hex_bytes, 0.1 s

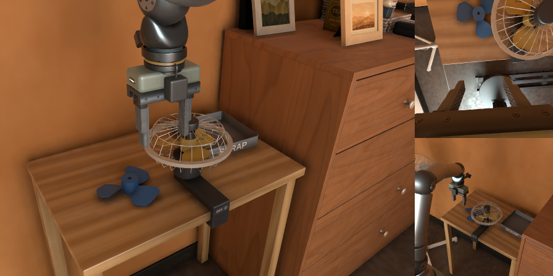R -57 297 535, 0 100 0, 80 0 60, 68. Camera 521, 3 49 87, 100 -6 0

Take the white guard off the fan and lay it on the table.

8A28BE80A8008008006DA
